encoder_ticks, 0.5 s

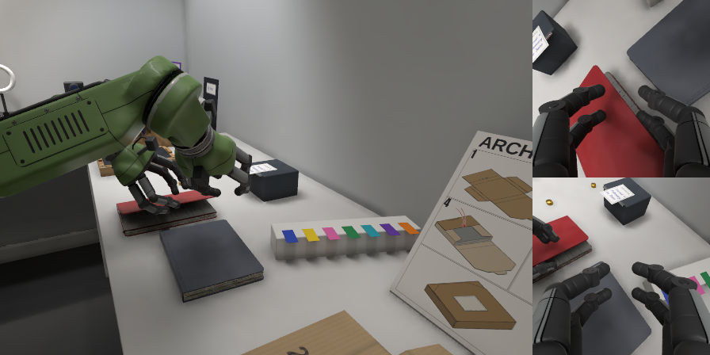R joints 6 -22 74 58 64 -95 58, 599 -113 150, 51 51 -69, 79 -59 15, 26, tips 18 -21 146, 18 21 146, -18 21 146, -18 -21 147. L joints -23 -31 53 86 13 -79 90, 532 44 71, 66 -13 -74, -57 -73 -38, 40, tips 18 28 147, 18 -28 147, -18 -28 146, -18 29 147. Torso joints 679. Base. Camera 386 -660 379, 44 82 -35, 88 -47 2
2120,1800,2890,2707,2772,970,2713,26,18,-21,146,18,21,146,-18,21,146,-18,-21,147,1785,1691,2652,3029,2199,1154,3075,40,18,28,147,18,-28,147,-18,-28,146,-18,29,147,679,0,0,2048

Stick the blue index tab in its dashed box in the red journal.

2120,1800,2890,2707,2772,970,2713,26,18,-21,147,18,22,147,-18,22,146,-18,-21,147,1859,1647,2739,3087,2298,1035,3063,40,18,28,146,18,-28,147,-18,-28,146,-18,27,147,679,0,0,2048
